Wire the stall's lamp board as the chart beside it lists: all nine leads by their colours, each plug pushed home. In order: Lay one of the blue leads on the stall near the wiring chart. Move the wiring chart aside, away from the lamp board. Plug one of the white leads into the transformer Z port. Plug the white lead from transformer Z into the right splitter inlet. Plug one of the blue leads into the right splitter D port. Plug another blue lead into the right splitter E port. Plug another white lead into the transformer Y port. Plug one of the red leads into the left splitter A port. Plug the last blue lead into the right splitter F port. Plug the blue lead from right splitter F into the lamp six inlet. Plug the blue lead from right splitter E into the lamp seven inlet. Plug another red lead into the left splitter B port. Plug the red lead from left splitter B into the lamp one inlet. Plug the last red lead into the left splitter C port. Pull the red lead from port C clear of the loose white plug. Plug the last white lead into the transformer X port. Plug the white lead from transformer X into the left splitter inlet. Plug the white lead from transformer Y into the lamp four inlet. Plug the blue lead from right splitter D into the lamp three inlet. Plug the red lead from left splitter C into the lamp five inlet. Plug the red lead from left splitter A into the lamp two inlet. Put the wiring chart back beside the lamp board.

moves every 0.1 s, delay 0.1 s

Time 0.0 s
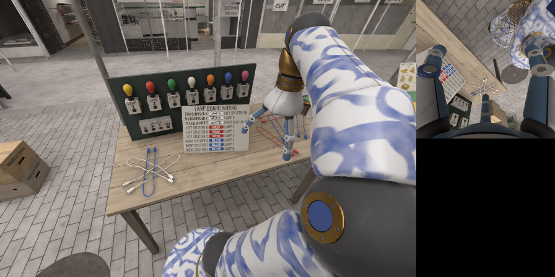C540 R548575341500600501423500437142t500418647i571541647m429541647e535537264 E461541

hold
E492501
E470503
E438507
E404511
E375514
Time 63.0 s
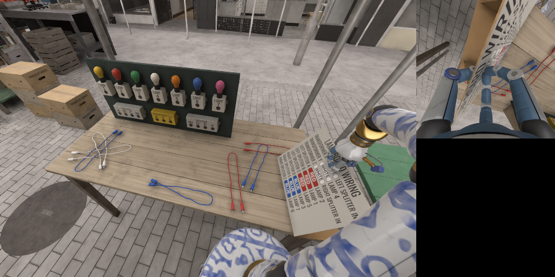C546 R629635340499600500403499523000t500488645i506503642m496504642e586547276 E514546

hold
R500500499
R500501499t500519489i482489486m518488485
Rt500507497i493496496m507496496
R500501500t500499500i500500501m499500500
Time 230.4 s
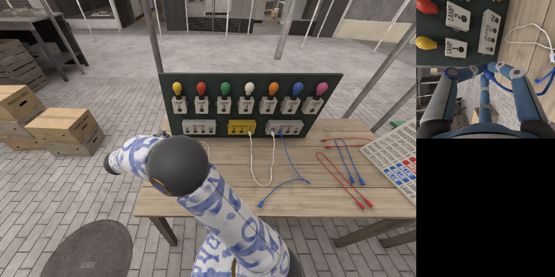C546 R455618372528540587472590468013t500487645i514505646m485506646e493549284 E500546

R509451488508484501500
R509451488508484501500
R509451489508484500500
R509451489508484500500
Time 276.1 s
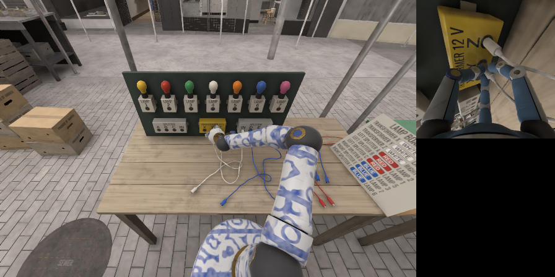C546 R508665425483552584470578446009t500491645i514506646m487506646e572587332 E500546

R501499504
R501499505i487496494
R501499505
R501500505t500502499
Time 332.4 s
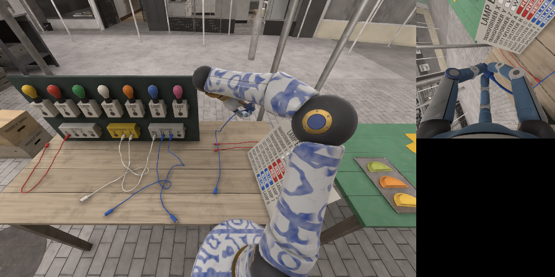C546 R541586387566563540431573499012t500488645i513505646m485507646e553544302 E500546

R492462505503485501500e509492483
R493471503502489500500e506495489
R496482502501493500500e504498493
R498492501
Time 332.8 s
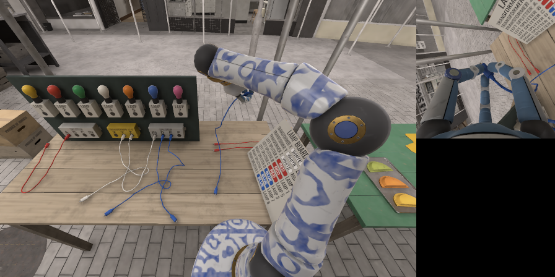C546 R538575388560563550432573491012t500488645i513505646m485507646e556542297 E500546

R500498500
hold
hold
hold
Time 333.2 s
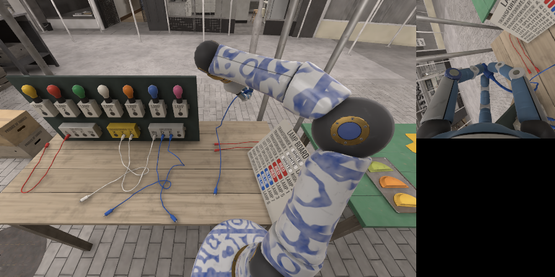C546 R538575388560562550432573491012t500488645i513505646m485507646e556542297 E500546

R500498500
R497489500501497496500e500499498
R491466500504490488500e498496494
R482436497508482477500e496492485
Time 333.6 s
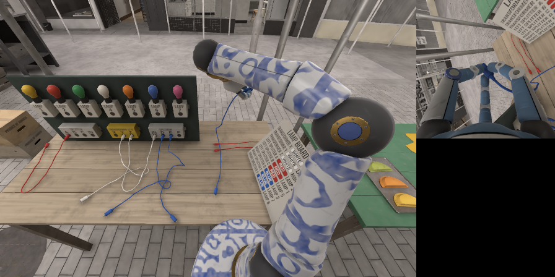C546 R536566388561554558442580488012t500488645i513505646m485507646e555541296 E500546

R473412489513478468500e495489477
R467403479518479464500e496488473
R463405470520482466500e497490473
R461413464520486470500e497492477
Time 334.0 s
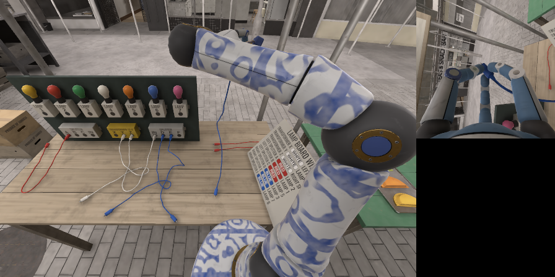C546 R523530381558514581482598496012t500488645i513505646m485507646e554537286 E500546

R463426462519491475500e495494482
R471446468515495482500e495495487
R484471481508498490500
R495489493
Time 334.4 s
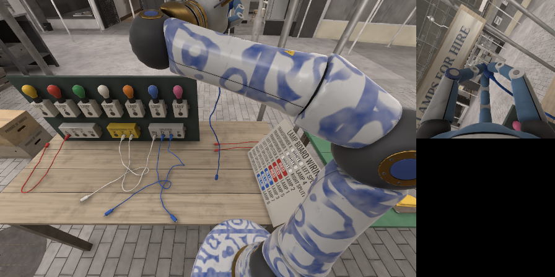C546 R511507369550484585507599514012t500488645i513505646m485507646e552535281 E500546

hold
R500500501501500499500
hold
R501500500
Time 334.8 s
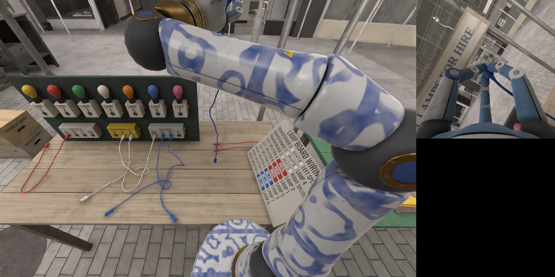C546 R511506369549483585509598515012t500488645i513505646m485507646e552535280 E500546

hold
hold
hold
hold
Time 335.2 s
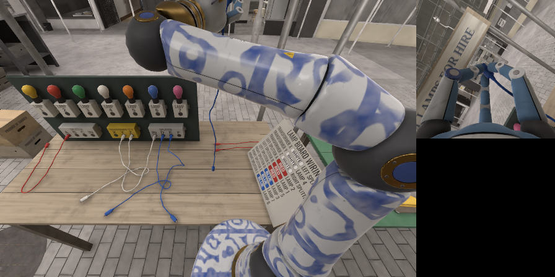C546 R511506369549483585509598515012t500488645i513505646m485507646e552535280 E500546

hold
hold
hold
hold
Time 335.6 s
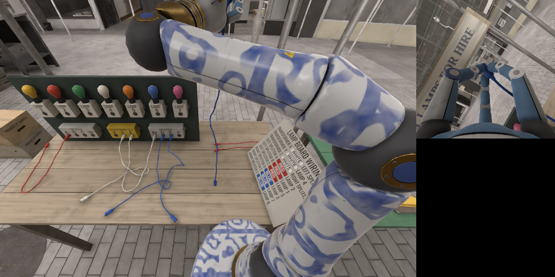C546 R511506369549483585509598515012t500488645i513505646m485507646e552535280 E500546

hold
hold
hold
hold
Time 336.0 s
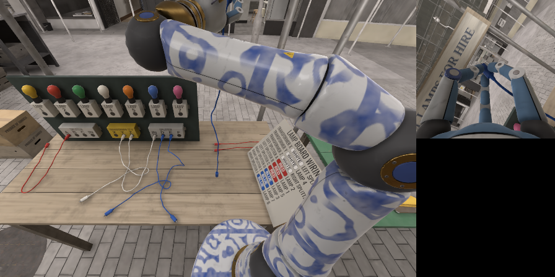C546 R511506369549483585509598515012t500488645i513505646m485507646e552535280 E500546

hold
hold
B499503500
B498509500
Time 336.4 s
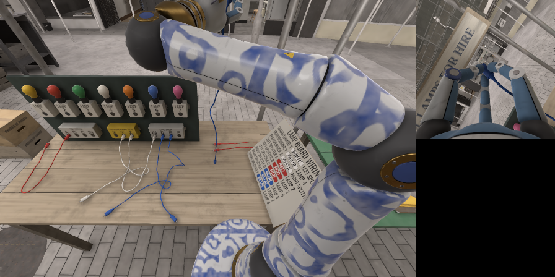C546 R511506369549483585509598515012t500488645i513505646m485507646e552535280 E500546

B497518500
B496526500
R498500500 B495533500
B494538500
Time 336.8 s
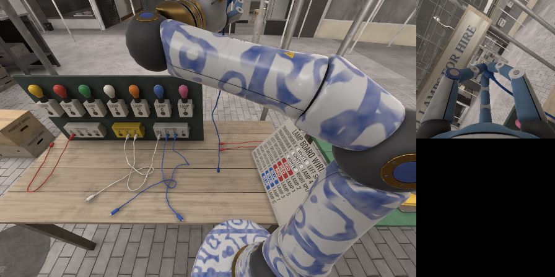C546 R511506369549483585509598515012t500488645i513505646m485507646e552535280 E500546

B494541499
B493544499
B493545500
B493544500
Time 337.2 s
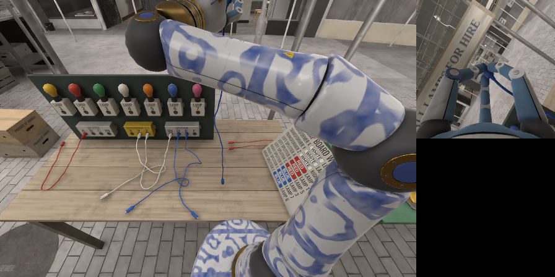C546 R511506369549483585509598515012t500488645i513505646m485507646e552535280 E500546

B493541500
B494536499
B495530499
B496524500
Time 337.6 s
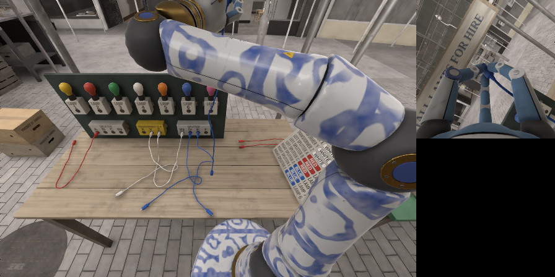C546 R511506369549482585509598515012t500488645i513505646m485507646e552535281 E500546

B497516500
B499507500
hold
hold
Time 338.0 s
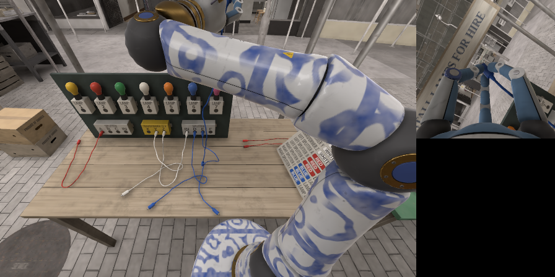C546 R511507369549483585509598515012t500488645i513505646m485507646e552535280 E500546

hold
hold
hold
hold
